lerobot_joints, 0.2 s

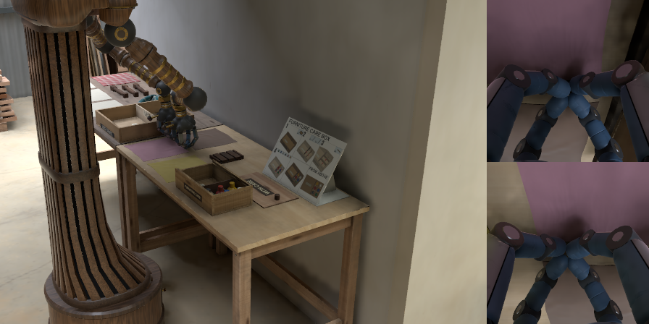R joints 17 45 -102 87 37 -78 35, 546 92 869, 14 0 -99, 70 71 10, 8, tips 0 -17 170, 12 -1 168, 0 11 168, -11 -1 168. L joints 60 65 -129 103 44 -59 21, 545 268 869, 14 0 -99, -70 70 -10, 9, tips 0 16 171, 10 1 168, 0 -12 168, -12 1 168. Torso joints 598. Base. Camera -839 -2603 2045, 50 77 -39, 84 -54 1
{"right_j1.pos": 17.4, "right_j2.pos": 45.5, "right_j3.pos": -101.6, "right_j4.pos": 86.6, "right_j5.pos": 36.9, "right_j6.pos": -77.7, "right_j7.pos": 35.0, "right_grip.pos": 4, "right_thumb_x.pos": 0.0, "right_thumb_y.pos": -16.6, "right_thumb_z.pos": 170.5, "right_index_x.pos": 11.7, "right_index_y.pos": -1.1, "right_index_z.pos": 167.9, "right_middle_x.pos": 0.2, "right_middle_y.pos": 11.1, "right_middle_z.pos": 168.2, "right_ring_x.pos": -11.2, "right_ring_y.pos": -1.0, "right_ring_z.pos": 168.0, "left_j1.pos": 60.1, "left_j2.pos": 64.6, "left_j3.pos": -128.8, "left_j4.pos": 103.4, "left_j5.pos": 43.7, "left_j6.pos": -59.5, "left_j7.pos": 20.9, "left_grip.pos": 4, "left_thumb_x.pos": 0.0, "left_thumb_y.pos": 16.3, "left_thumb_z.pos": 170.6, "left_index_x.pos": 10.5, "left_index_y.pos": 1.1, "left_index_z.pos": 167.8, "left_middle_x.pos": -0.2, "left_middle_y.pos": -11.9, "left_middle_z.pos": 168.4, "left_ring_x.pos": -11.6, "left_ring_y.pos": 0.6, "left_ring_z.pos": 167.9, "t1.pos": 598.0, "forward.pos": 0.0, "left.pos": 0.0, "turn_left.pos": 0.0}

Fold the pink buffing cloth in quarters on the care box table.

{"right_j1.pos": 17.4, "right_j2.pos": 45.5, "right_j3.pos": -101.5, "right_j4.pos": 86.4, "right_j5.pos": 36.9, "right_j6.pos": -77.6, "right_j7.pos": 34.9, "right_grip.pos": 19, "right_thumb_x.pos": 0.0, "right_thumb_y.pos": -28.2, "right_thumb_z.pos": 177.8, "right_index_x.pos": 26.6, "right_index_y.pos": 0.0, "right_index_z.pos": 177.8, "right_middle_x.pos": 0.2, "right_middle_y.pos": 25.6, "right_middle_z.pos": 177.9, "right_ring_x.pos": -25.6, "right_ring_y.pos": 0.1, "right_ring_z.pos": 177.9, "left_j1.pos": 60.1, "left_j2.pos": 64.6, "left_j3.pos": -128.8, "left_j4.pos": 103.2, "left_j5.pos": 43.8, "left_j6.pos": -59.4, "left_j7.pos": 20.8, "left_grip.pos": 17, "left_thumb_x.pos": 0.0, "left_thumb_y.pos": 25.7, "left_thumb_z.pos": 176.4, "left_index_x.pos": 21.7, "left_index_y.pos": -0.1, "left_index_z.pos": 175.6, "left_middle_x.pos": -0.1, "left_middle_y.pos": -22.0, "left_middle_z.pos": 175.1, "left_ring_x.pos": -22.8, "left_ring_y.pos": -0.1, "left_ring_z.pos": 175.7, "t1.pos": 598.0, "forward.pos": -0.1, "left.pos": 0.0, "turn_left.pos": 0.0}
